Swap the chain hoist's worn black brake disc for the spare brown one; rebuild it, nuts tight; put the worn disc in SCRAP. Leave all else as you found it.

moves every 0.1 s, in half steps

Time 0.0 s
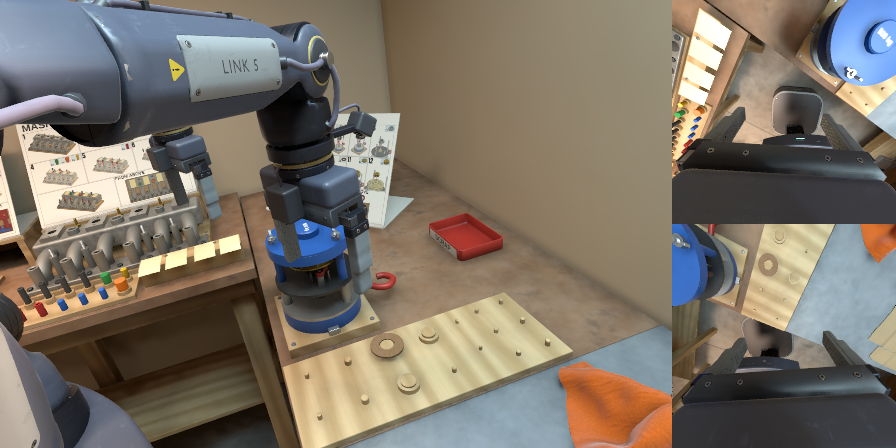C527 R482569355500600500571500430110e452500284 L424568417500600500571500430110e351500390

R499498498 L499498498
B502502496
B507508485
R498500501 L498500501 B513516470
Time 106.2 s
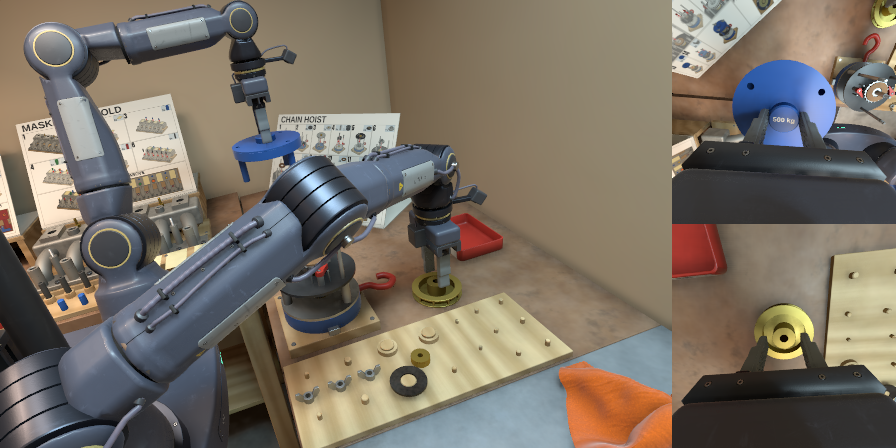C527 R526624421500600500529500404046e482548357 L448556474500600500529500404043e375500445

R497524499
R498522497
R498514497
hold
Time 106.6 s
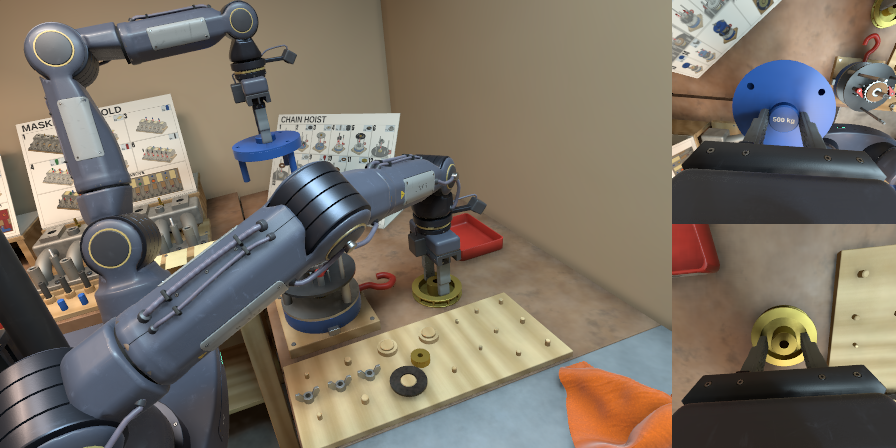C527 R525628421500600500529500404046e483550358 L448556474500600500529500404043e375500445

hold
R497498499500500500460
R499498498500500500460
R499498498500500500460
hold
R497498499500500500464
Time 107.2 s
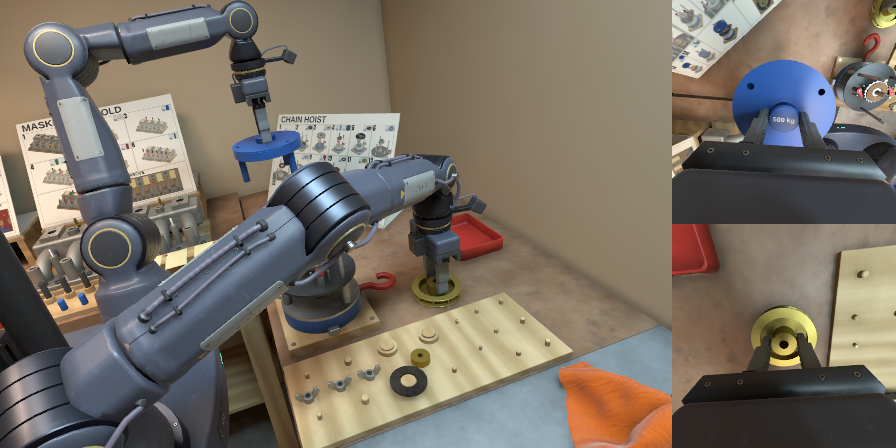C527 R525628421500600500529500404036e483550358 L448556474500600500529500404043e375500445

hold
R497488499
R496474497
R496446497
R493418495
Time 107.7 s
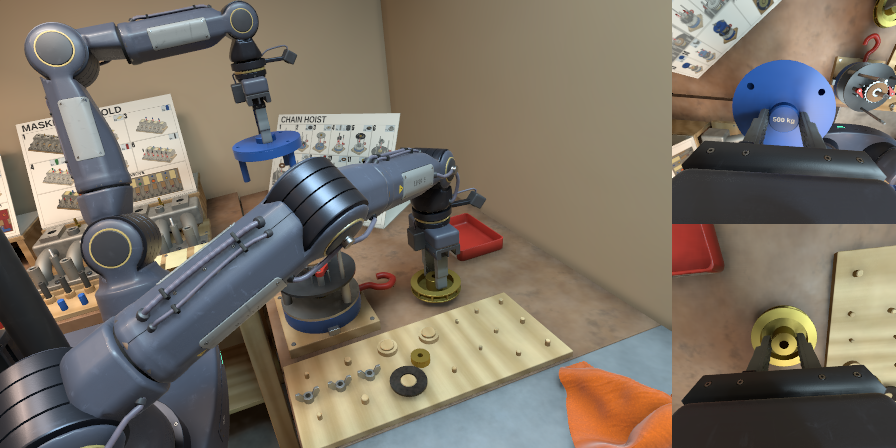C527 R525623421500600499529500404036e482548358 L448556474500600500529500404043e375500445

R486396496
R478396494
R469400494e481458483
R458406491
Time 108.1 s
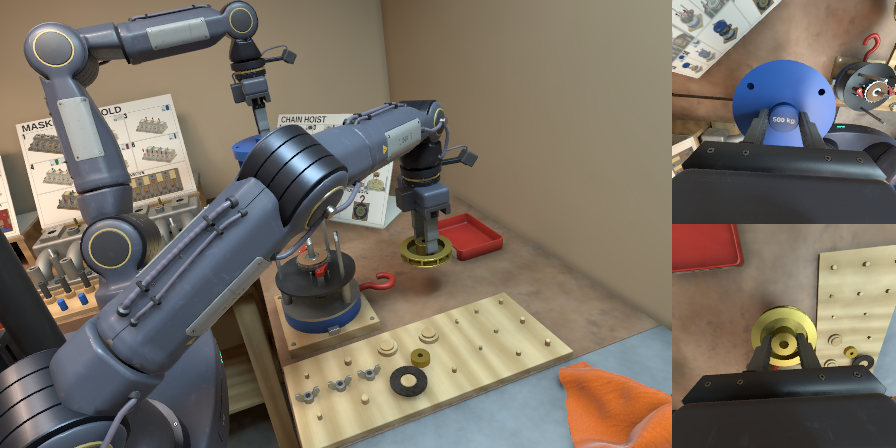C527 R521602421500600500529500404036e478537355 L448556474500600500529500404043e375500445

R447410491
R440416490
R432422490
R423430486
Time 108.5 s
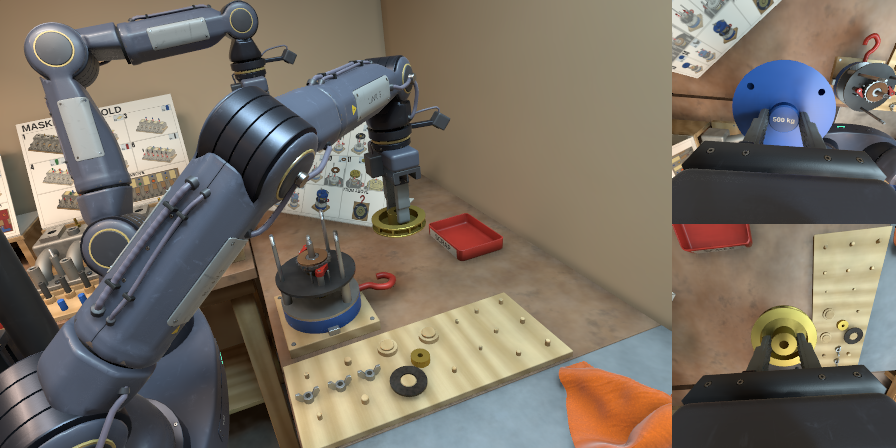C527 R508584419500600500529500404036e471525350 L448556474500600500529500404043e375500445

R414440486
R412450486
R405460487
R404476485
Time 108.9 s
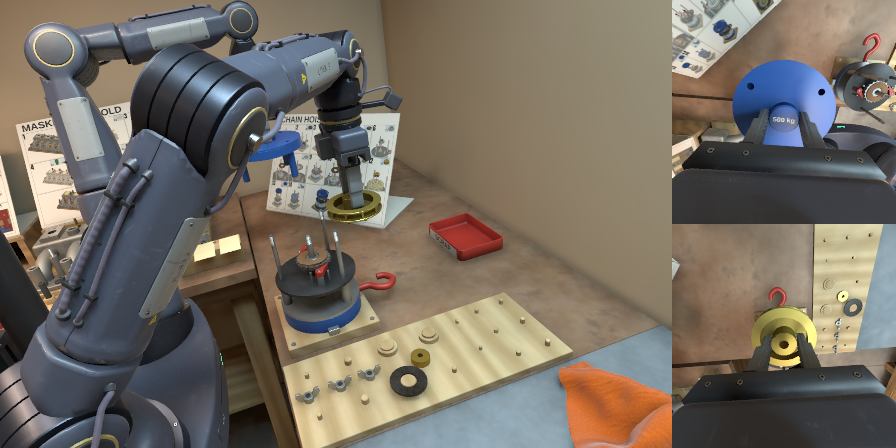C527 R489573416500600500529500404036e463514342 L448556474500600500529500404043e375500445

R404496485e473472469
R412518486
R434532489
R464534493
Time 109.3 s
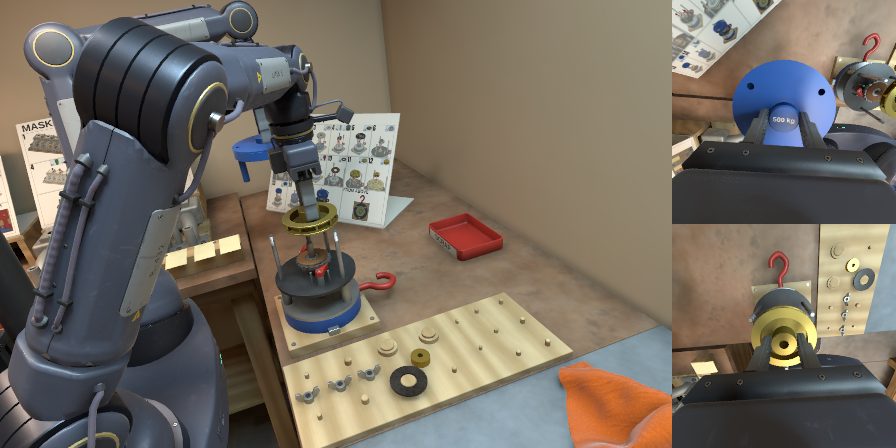C527 R471577414500600500529500404036e458509337 L448556474500600500529500404043e375500445

R488524495
R498508497
hold
hold
